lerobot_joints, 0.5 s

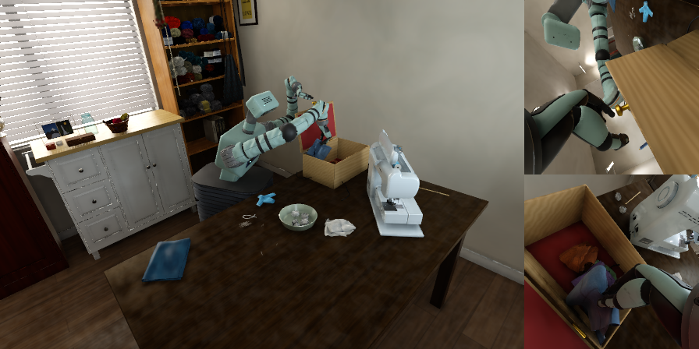R joints 136 15 -77 58 145 -120 138, 514 156 207, -46 20 -86, 80 -33 -50, 0, tips 17 30 107, 18 43 106, 6 40 106. L joints 38 81 63 120 146 -99 -28, 404 336 413, 93 -8 -37, 4 99 -11, 22, tips 13 -15 104, 13 -63 105, 5 -37 62. Torso joints 77. Base. Camera 852 -1369 845, -38 80 -47, 92 39 -8
{"right_j1.pos": 136.3, "right_j2.pos": 14.7, "right_j3.pos": -76.9, "right_j4.pos": 58.3, "right_j5.pos": 145.2, "right_j6.pos": -120.4, "right_j7.pos": 137.5, "right_grip.pos": 0, "right_thumb_x.pos": 16.8, "right_thumb_y.pos": 30.3, "right_thumb_z.pos": 106.7, "right_index_x.pos": 17.6, "right_index_y.pos": 43.3, "right_index_z.pos": 105.8, "right_middle_x.pos": 5.5, "right_middle_y.pos": 39.8, "right_middle_z.pos": 106.5, "left_j1.pos": 37.6, "left_j2.pos": 81.2, "left_j3.pos": 63.2, "left_j4.pos": 120.2, "left_j5.pos": 146.5, "left_j6.pos": -99.4, "left_j7.pos": -28.4, "left_grip.pos": 28, "left_thumb_x.pos": 12.8, "left_thumb_y.pos": -15.1, "left_thumb_z.pos": 104.1, "left_index_x.pos": 12.7, "left_index_y.pos": -63.3, "left_index_z.pos": 105.1, "left_middle_x.pos": 5.4, "left_middle_y.pos": -36.6, "left_middle_z.pos": 62.4, "t1.pos": 77.1, "forward.pos": 0.0, "left.pos": 0.0, "turn_left.pos": 0.0}

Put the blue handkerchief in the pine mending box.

{"right_j1.pos": 131.3, "right_j2.pos": 15.2, "right_j3.pos": -77.1, "right_j4.pos": 65.2, "right_j5.pos": 142.0, "right_j6.pos": -114.3, "right_j7.pos": 139.1, "right_grip.pos": 0, "right_thumb_x.pos": 13.8, "right_thumb_y.pos": 48.3, "right_thumb_z.pos": 100.6, "right_index_x.pos": 16.6, "right_index_y.pos": 32.2, "right_index_z.pos": 101.8, "right_middle_x.pos": 3.6, "right_middle_y.pos": 33.8, "right_middle_z.pos": 103.5, "left_j1.pos": 37.6, "left_j2.pos": 81.2, "left_j3.pos": 63.2, "left_j4.pos": 120.2, "left_j5.pos": 146.5, "left_j6.pos": -99.4, "left_j7.pos": -28.4, "left_grip.pos": 27, "left_thumb_x.pos": 12.9, "left_thumb_y.pos": -15.1, "left_thumb_z.pos": 103.9, "left_index_x.pos": 12.6, "left_index_y.pos": -63.2, "left_index_z.pos": 105.0, "left_middle_x.pos": 5.4, "left_middle_y.pos": -36.6, "left_middle_z.pos": 61.9, "t1.pos": 77.2, "forward.pos": 0.1, "left.pos": 0.1, "turn_left.pos": 0.0}
